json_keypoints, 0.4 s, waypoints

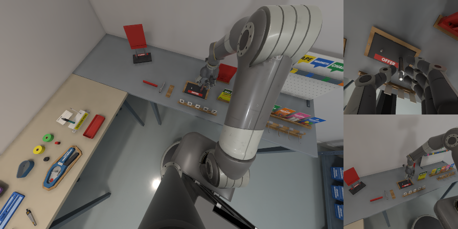R 551 234 112, 0 -1 -100, 52 -85 1, 22, tips 0 -24 176, 30 20 178, 0 22 179, -30 20 178. Base. Camera -11 185 815, 31 18 -93, 50 -87 0
{"arm": {"points": [550.4, 235.2, 232.1, 539.8, 252.5, 112.0, 562.0, 216.5, 112.3], "thumb": [0.0, -23.8, 176.0], "index": [30.3, 20.4, 177.9], "middle": [0.0, 21.8, 178.5], "ring": [-30.3, 20.3, 177.7]}, "base": [0.0, 0.0, 0.000]}

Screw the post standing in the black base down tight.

{"arm": {"points": [550.9, 235.2, 232.2, 530.5, 237.2, 112.1, 572.2, 231.5, 112.3], "thumb": [0.0, -23.5, 175.9], "index": [30.3, 20.5, 178.0], "middle": [0.0, 22.1, 178.5], "ring": [-30.3, 20.6, 177.8]}}
